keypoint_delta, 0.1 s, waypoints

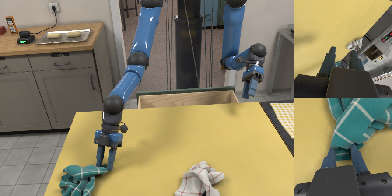R -210 726 693, -21 83 -51, -92 0 38, 36. L 398 641 977, -35 56 -75, 25 -71 -66, 33. Base. Camera 1547, -4 54 84, 100 7 0

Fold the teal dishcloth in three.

R504502499483498506516498492 L500500500 B500499500
